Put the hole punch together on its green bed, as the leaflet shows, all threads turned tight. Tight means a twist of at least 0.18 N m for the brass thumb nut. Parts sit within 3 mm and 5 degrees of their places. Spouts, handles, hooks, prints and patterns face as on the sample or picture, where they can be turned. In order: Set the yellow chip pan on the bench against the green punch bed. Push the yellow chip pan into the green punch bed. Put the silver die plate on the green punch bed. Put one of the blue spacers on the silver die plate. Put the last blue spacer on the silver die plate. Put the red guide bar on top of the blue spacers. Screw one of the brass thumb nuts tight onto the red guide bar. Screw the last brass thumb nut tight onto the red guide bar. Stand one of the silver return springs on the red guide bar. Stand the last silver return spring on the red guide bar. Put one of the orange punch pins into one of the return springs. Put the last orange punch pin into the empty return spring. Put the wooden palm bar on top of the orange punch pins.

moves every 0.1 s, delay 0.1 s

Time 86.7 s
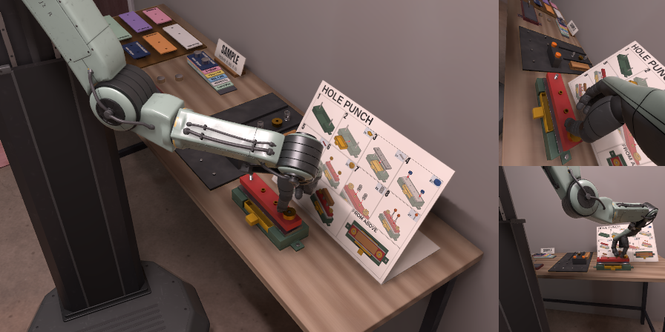C541 R522713468498600500522500598031t538536646i531586650m508587650r486549580e442643464

R502499478t460483499
R503499477t463476500
R506499480t463471499
Rt468481495i500490498
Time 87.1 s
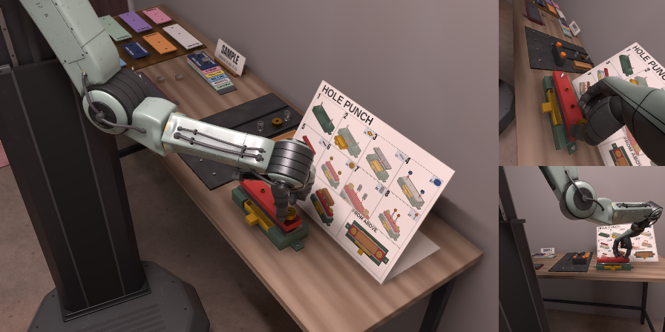C541 R519713462501600500522500598048t509524648i531596651m508587650r486549580e439644463

Rt509499501i500490498
Rt521508504
Rt522510504
Rt513507502i500500501
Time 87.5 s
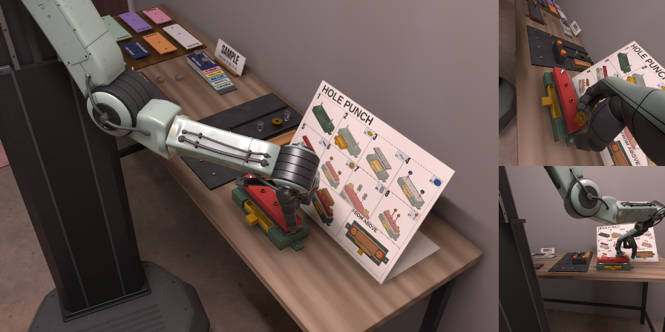C541 R520713460500600500520500598046t510521648i531584649m508587650r486549580e440643461

Rt506502501i500500501m500497500
Rt503503500i500497501m500495500
Rt501506500i500495500m500495500
Ri500494500m500495500
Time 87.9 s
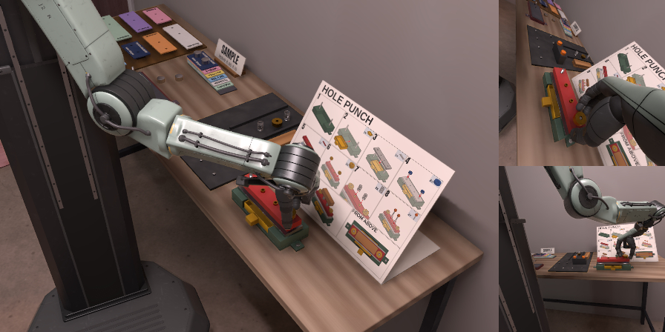C541 R520713460500600500520500598038t519525649i531583650m508584650r486549580e441643462

Rt500506500i500494500m500495500
Rt500505500i500494500m500495500
Rt500505500i499494500m500495500
Rt500505500i499494500m500495500
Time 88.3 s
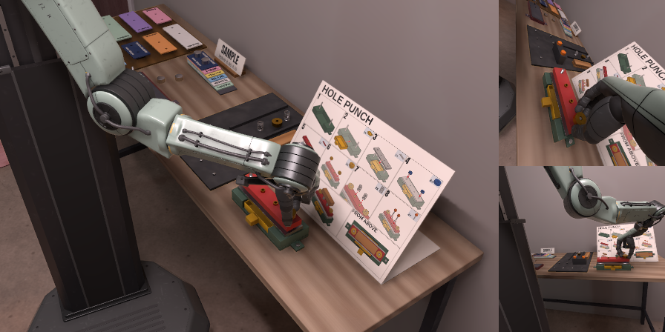C541 R520713460500600500520500598025t519533649i531576650m508578650r486549580e441643462

Rt500502500i499499500m500495500
Rt500504499i500496499m500498499
Rt502520494i498489496m499492496r500500498
Rt504534487i497481493m499485493r500500496
R500501500500503500500t505541482i496478491m499481491
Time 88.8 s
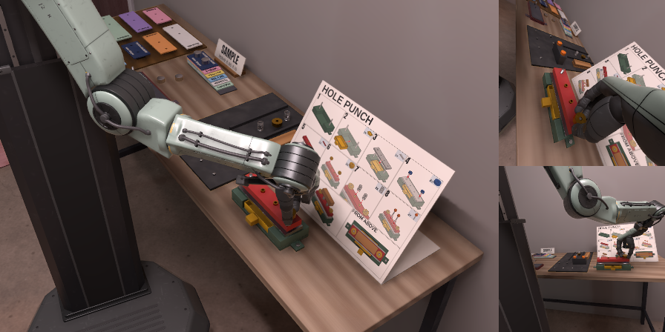C541 R520713460500600500520500598020t519535649i531575651m508575650r486549579e441643462

R500500500500512500500r500500496
R500500500500521500500i496478492r500500497
R500500501500524500500r500500497
R500500501500524500500r500501497
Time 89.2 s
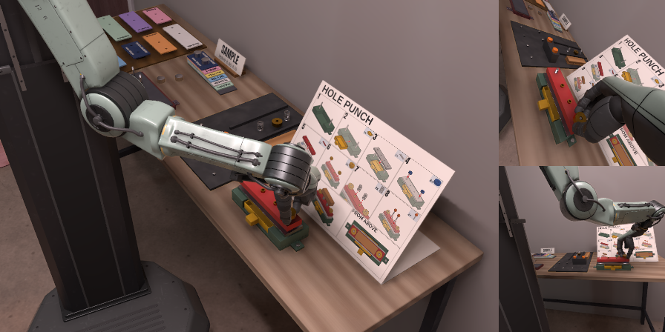C541 R520713460500600500537500593018t520537648i531574650m509574649r487549574e436646463

R500500501499524499500
R500500501499524499500i497478491r500501497
R500500501500524500500
R500500501500524500500r500501497
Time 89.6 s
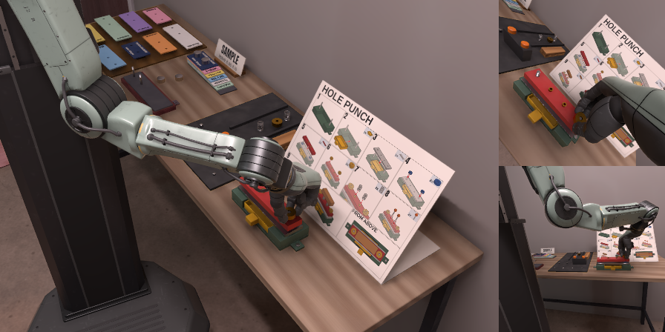C541 R520713460500600500568500573018t519537648i531574650m509574649r486550571e424650468

R500500501499524500500
R500500501499524499500
R501500501500524499500r500501499
R501500501500524500500
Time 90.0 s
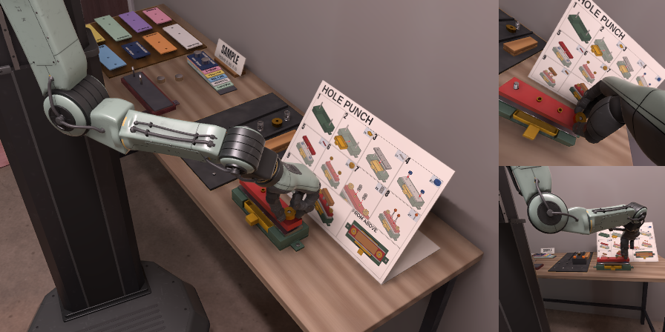C541 R520713460500600500590500543017t519537648i531573650m509574649r486551568e415652473

R501500501499524500500
R501500501499524500500
R501500501500524500500
R501500501500521500500
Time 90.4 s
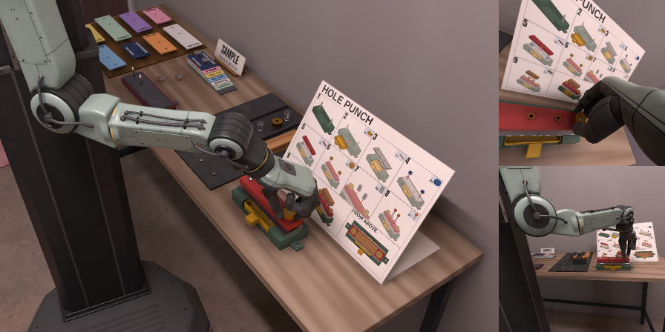C541 R520713460500600500600500507017t518536648i531573650m509574649r486551567e408653476

R501500501499512499500
Rt508540483
hold
hold
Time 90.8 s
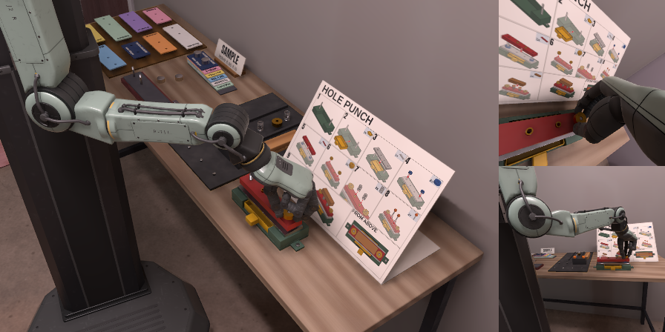C541 R520713460501600500599499487017t517537648i531573650m509574649r486551567e405653477

R501500500500511501500
R501500500500521501500
R501500501500524500500
R501500501500523500500
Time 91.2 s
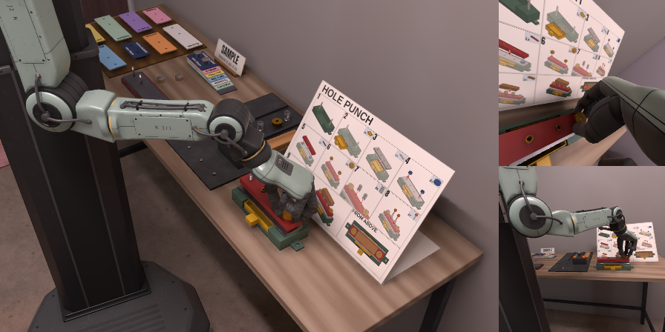C541 R520713460500600500596500472017t518536648i532573650m509574649r486551567e405653477

R501500500499514500500
R501500500499505500500
Rt510540482m498481491
hold
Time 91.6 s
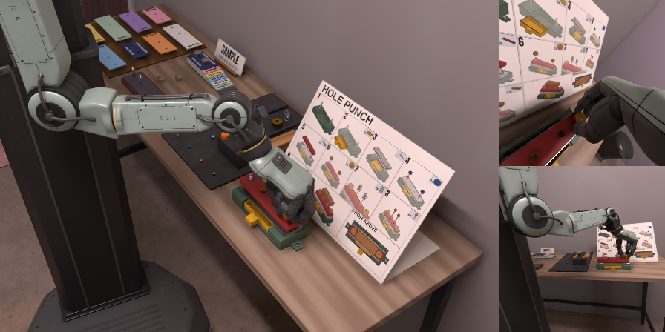C541 R520713460500600500587500451017t517537648i532573650m509574650r486551567e406653478

R501500500500502500500
R501500500500511500500
R502500500500520500500
R502500500500524500500
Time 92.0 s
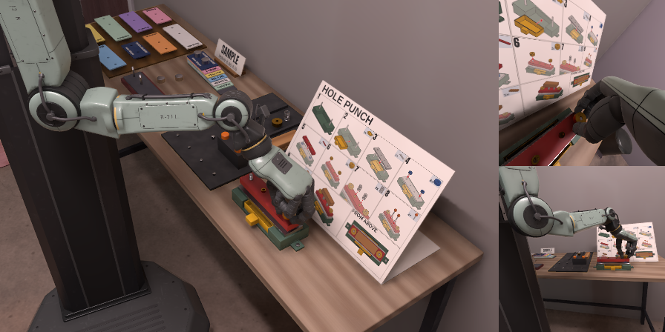C541 R520713460500600500583500445017t518537648i532573650m508574649r486551567e406653478

R502500500500523501500
R501500500500514501500
R501500500500505500500
hold
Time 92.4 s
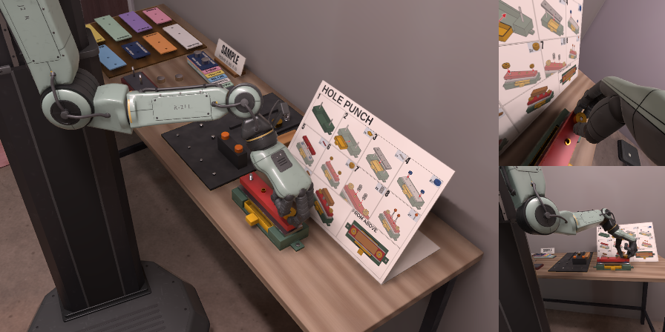C541 R520713460500600500563500423017t517537648i532572650m508574649r486551567e412653479

Rt512540482
Rt509531488i497484494m499485493
Rt503511497i499494498m500495498
Rt499500500i500501500m500501500
